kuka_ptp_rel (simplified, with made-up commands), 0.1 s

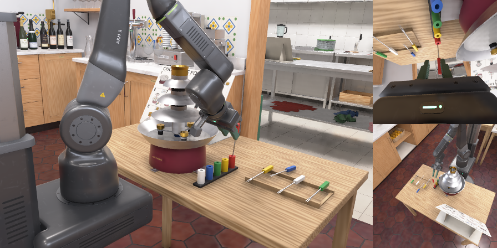R joints 33 22 113 77 26 -97, 452 -161 903, 71 5 -71, 0 100 8, 28. Torso joints 399. Base. Camera -366 -697 1219, 72 63 -29, 67 -75 3

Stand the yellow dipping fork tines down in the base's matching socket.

PTP_REL {A1 -0.86, A2 0.33, A3 -0.54, A4 -9.60, A5 0.33, A6 9.50}
